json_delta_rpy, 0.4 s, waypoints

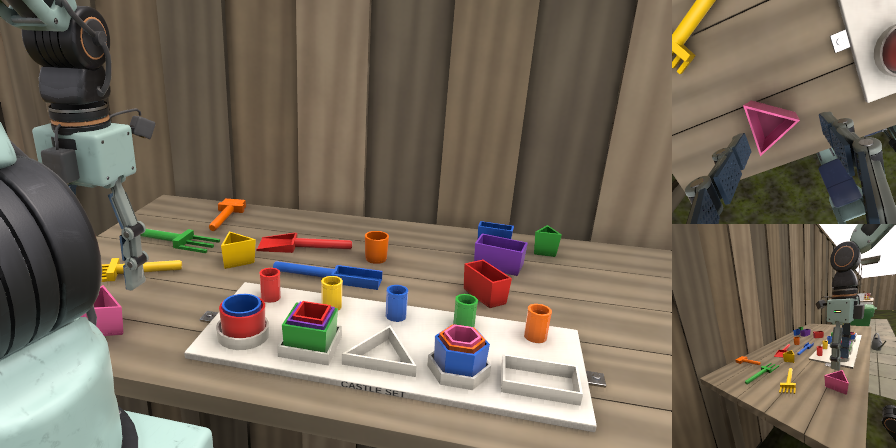R 375 184 857, 0 0 -100, -12 -99 0, 80. Base. Camera -196 -270 1202, 89 23 -39, 26 -97 1

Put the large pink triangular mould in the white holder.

{"arm": {"position": {"x": -0.9, "y": 8.7, "z": -7.2}, "rotation": {"roll": 0.5, "pitch": 0.1, "yaw": -0.4}}}
